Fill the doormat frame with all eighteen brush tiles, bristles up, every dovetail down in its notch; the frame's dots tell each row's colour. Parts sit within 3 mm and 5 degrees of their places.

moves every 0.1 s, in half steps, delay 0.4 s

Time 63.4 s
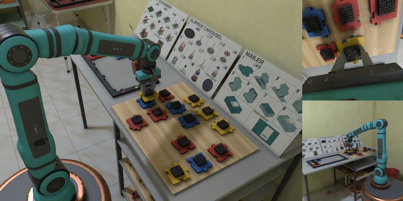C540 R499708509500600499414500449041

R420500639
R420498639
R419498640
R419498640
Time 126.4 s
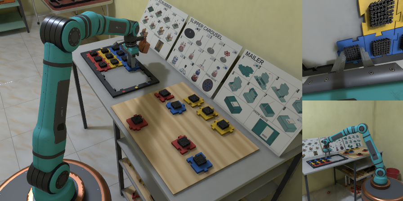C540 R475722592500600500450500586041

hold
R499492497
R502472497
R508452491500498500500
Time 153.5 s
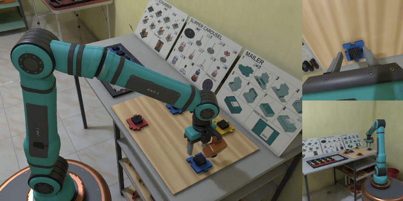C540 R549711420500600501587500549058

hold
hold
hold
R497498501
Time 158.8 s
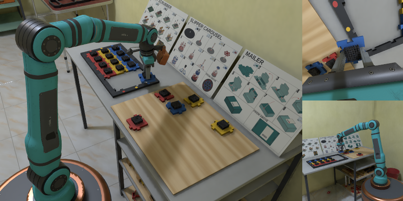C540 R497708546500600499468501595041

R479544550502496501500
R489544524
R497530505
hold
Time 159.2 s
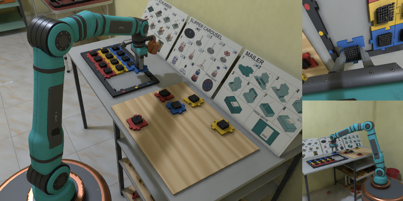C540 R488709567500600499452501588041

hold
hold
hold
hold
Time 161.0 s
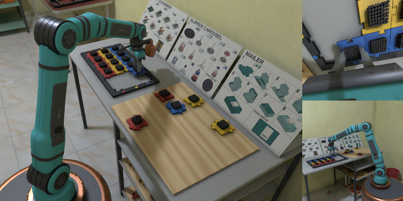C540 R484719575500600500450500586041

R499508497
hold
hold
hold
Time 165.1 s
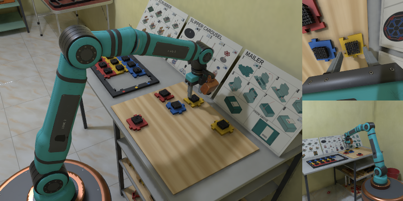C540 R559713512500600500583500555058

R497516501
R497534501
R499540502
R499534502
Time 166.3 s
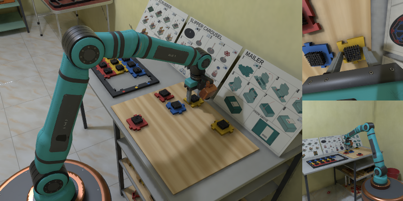C540 R558721512500600500583500556058

R497498501500500500490
hold
hold
hold
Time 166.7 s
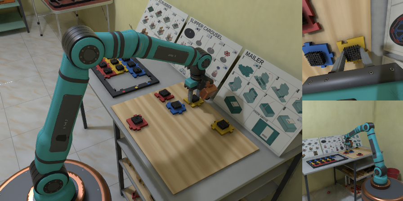C540 R558721512500600500583500556041

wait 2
R497476501
R492454504501496498500
R466432518501488498500
R435430536500476500500
R401444558500460500500
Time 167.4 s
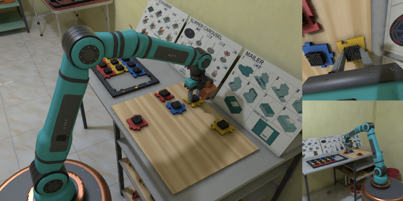C540 R558721512500600500583500556041

R381464570500446500500
R367482578500436500500
R363490580501430501500
R362496580501428502500
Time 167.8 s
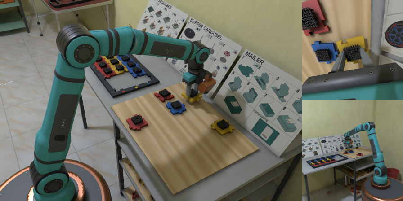C540 R554712515500600500580500561041

R363498579501428502500
R363498579501430502500
R363498581501430502500
R364498580500430502500
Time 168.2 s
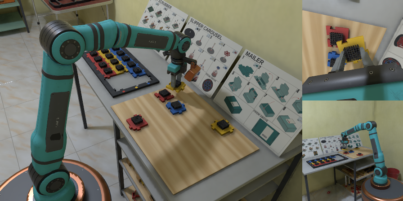C540 R536708526501600500558500581041

R362498579500428500500
R363498580502428500500
R367500578502430500500
R378508572502438502500
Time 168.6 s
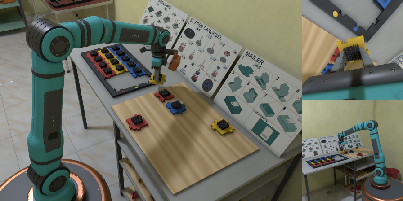C540 R510708541500600500515500599041

R390514564501450502500
R414526550501466503500
R435536538
R462544520500492500500
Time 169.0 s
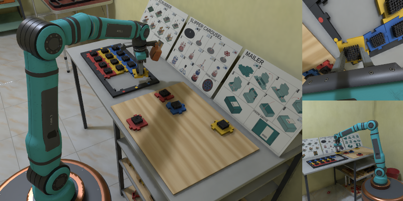C540 R486708555501600500472501596041

R483542509
R496528500
R499512497502500501500
hold
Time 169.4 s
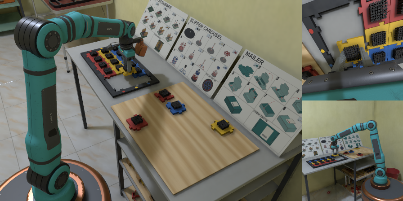C540 R471711564501600500451500587041

hold
hold
hold
hold
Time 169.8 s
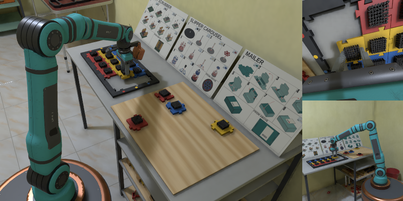C540 R468718566500600500449501586041

R502496497
hold
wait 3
R501498498
R501500498
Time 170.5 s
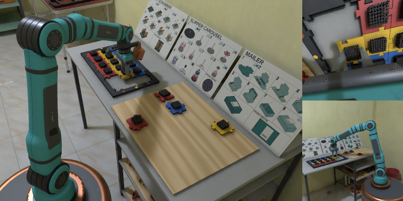C540 R468718566500600500449500586041

R499506497
R499508497
R499512497
R499512497
R499512497
R499510497
R501508498
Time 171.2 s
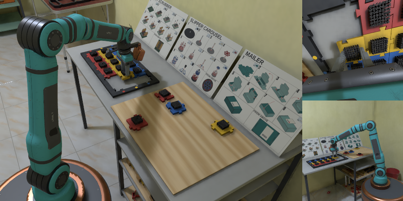C540 R468719566500600500449500586041

hold
hold
R499500497500500500517
hold
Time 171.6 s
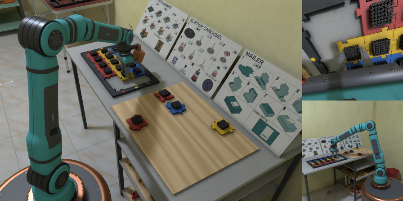C540 R468722566500600500449500586041

hold
hold
hold
R501482498
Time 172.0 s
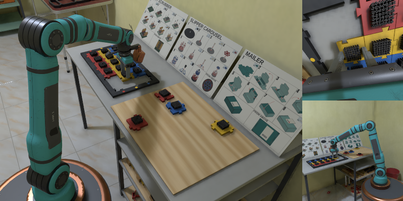C540 R468722566500600500450500586053

R500460496
R505442471
R512436435
R522446395
R528464368
R531482351500498500500
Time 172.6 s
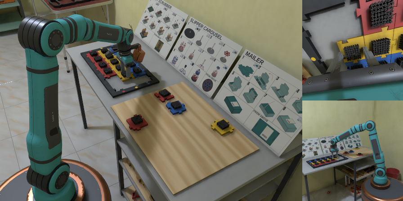C540 R468721566500600500450500586058

R532492345
R532496343
R532498344
R532498344
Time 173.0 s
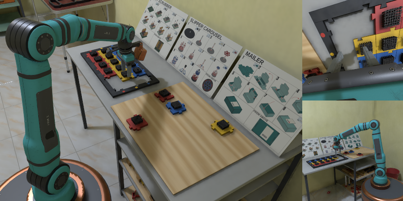C540 R471711551500600500450500586058

R532498344
R532498345
R531498346
R530500355498498499500
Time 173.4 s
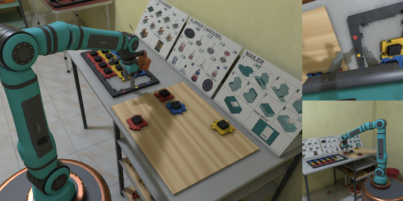C540 R476710528500600501449499586058

R528502367
R525504384
R519506402
R516510423
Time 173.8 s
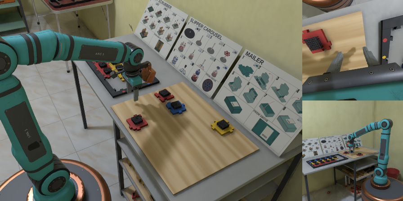C540 R483710499500600501449499586058

R511514443
R507512465
hold
hold
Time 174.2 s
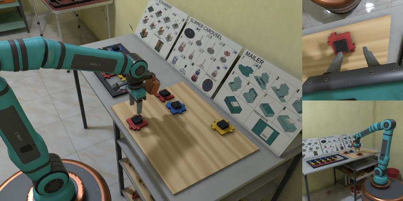C540 R487711478500600501448499586058

hold
R498498499
hold
hold
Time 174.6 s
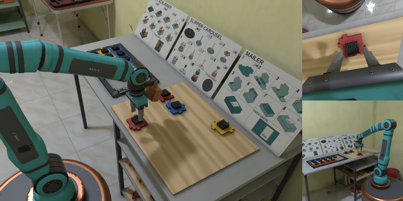C540 R489713471500600501448499585058

hold
hold
R497500501
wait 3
R498516499
R498534499
R498542499
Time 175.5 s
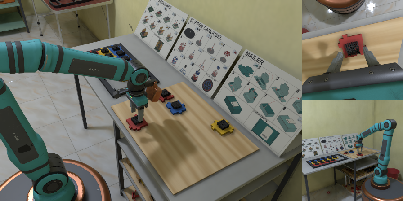C540 R489714471500600500448500585058

R498536499
R498520499
hold
hold
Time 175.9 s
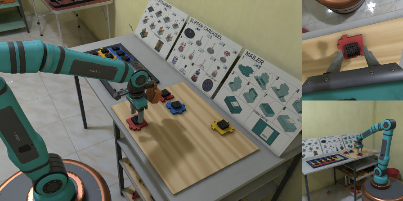C540 R489717471500600500448500585058

R498500499500500500460
R498498499500500500460
R500498500500500500460
R500498500500500500460
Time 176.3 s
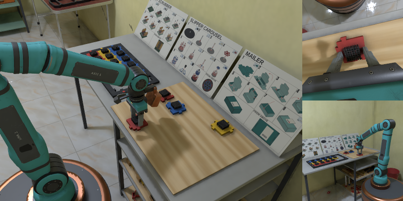C540 R488721471500600500448500585058

R498498499500500500490
R498498499500500500490
R498498499500500500490
hold
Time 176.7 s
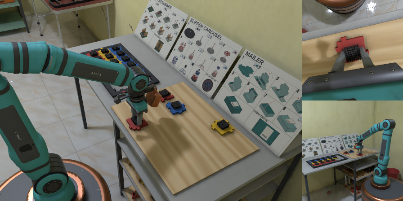C540 R489721471500600500448500585041

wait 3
R497476501500498500500
R496454507500496500500
R484434535500484500500
R470432568500470500500
R453446605500448500500
R445464628500434500500
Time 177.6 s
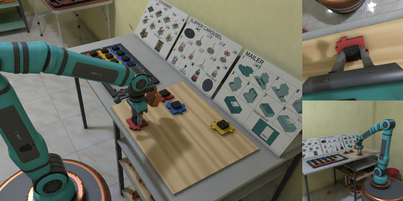C540 R489721471500600500448500585041

R438482641502424501500
R434492646501420501500
R435498647501418502500
R435498647503416501500
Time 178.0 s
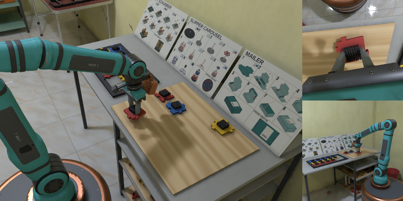C540 R485710481500600499435501576041

R435500648503418501500
R434498646502418501500
R436500646502418502500
R438502643502418502500
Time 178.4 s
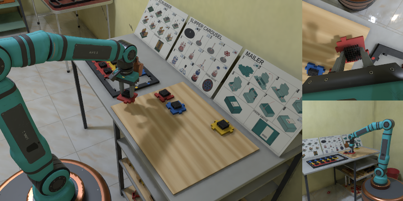C540 R474708505501600499408501539041

R441508632502426502500
R447514620502436502500
R458526596501456503500
R469538572502474501500
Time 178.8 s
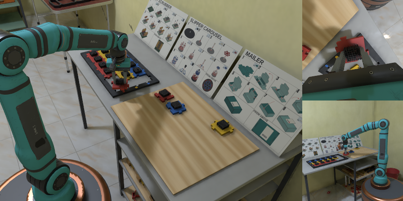C540 R463708530501600499400501492041

R482544540502488501500
R490542517
R498528503
R499512497500500500500
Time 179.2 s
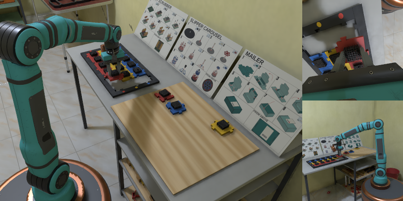C540 R454710551500600500411500454041

hold
hold
hold
hold
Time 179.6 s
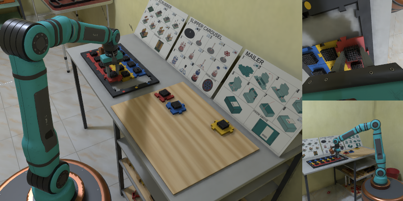C540 R452717557500600500414500450041

hold
R501496498
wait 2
R499498497
R499500497
R501504498
R501508498
R501510498
R499510497
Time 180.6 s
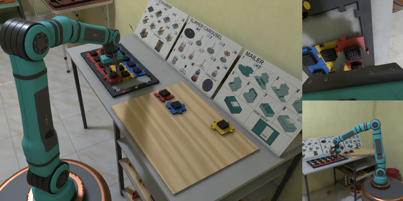C540 R452718556500600500414500450041

R499512497
R499512497
R499510497
R501506498
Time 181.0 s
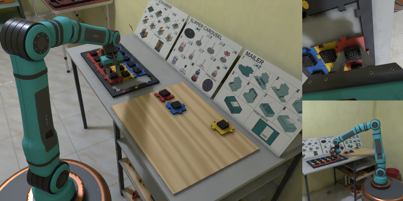C540 R452719556500600500414500450041

hold
hold
R499498497
hold
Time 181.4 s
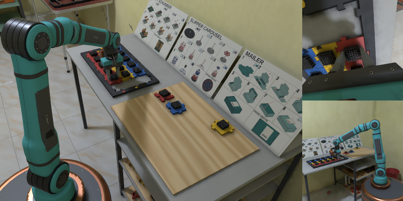C540 R452722556500600500414500450041

hold
hold
R499496497
hold
hold
hold
R501498498500500500517
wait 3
R499496497
R499482497
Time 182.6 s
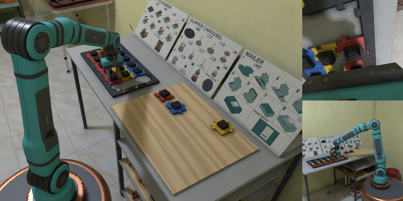C540 R452722556500600500414500450051

R502462497
R525444480
R556438459
R591448435
R614464418500502500500
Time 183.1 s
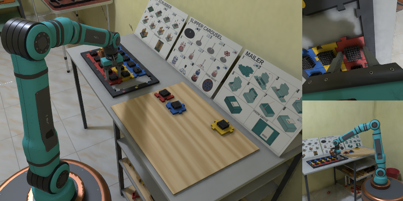C540 R452721556500600500414500450058

R627482409
R631492405500504500500
R633496403
R633498403499504497500
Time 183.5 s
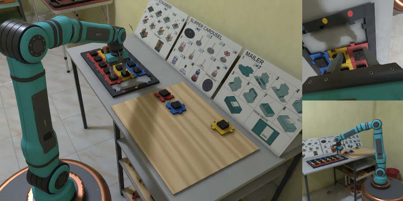C540 R462712549500600500414500450058

R634498403
R634498403499504497500
R634498405
R633498406
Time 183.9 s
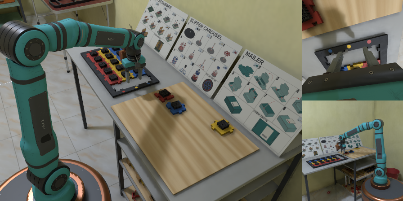C540 R482710536499600501413499451058

R625500410498502499500
R615502416496504498500
R600504426
R586506439499504497500
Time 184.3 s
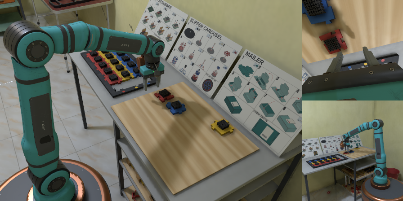C540 R508710518499600501412500453058

R567510453
R549514464
R529514478
R514506489
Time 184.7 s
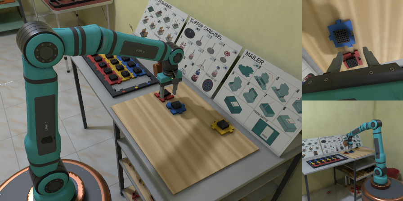C540 R527711504499600500411499455058

hold
hold
R498498499
hold
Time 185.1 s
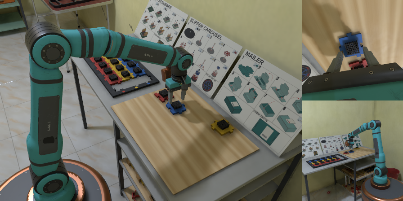C540 R535713498500600501410500455058

hold
hold
R497498501
hold
hold
R497498501
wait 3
R496516498
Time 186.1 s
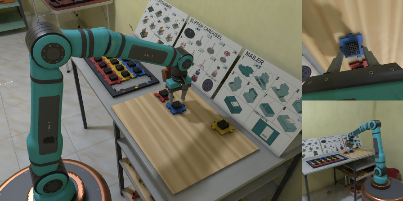C540 R535714498500600500410500455058

R496532498
R498542499
R497536501
R497520501
R498508499
R498500499
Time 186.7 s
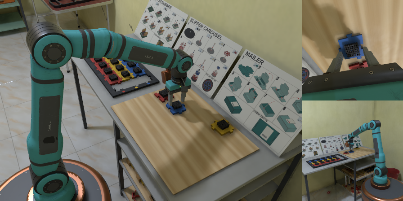C540 R535717498500600500410500455058

R498498499500500500460
R498498499500500500460
R498498499500500500460
R498498499500500500490
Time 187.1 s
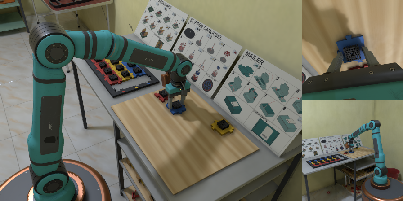C540 R535721498500600500410500455058

R498498499500500500490
R498498499500500500490
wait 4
R497476501
R495456506
R480436528
R462432555500498500500
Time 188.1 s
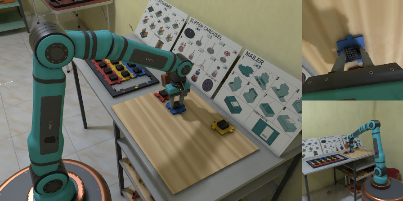C540 R535721498500600500410500455041

R441444587
R426460608500496500500
R416478621500496500500
R412490624500494500500
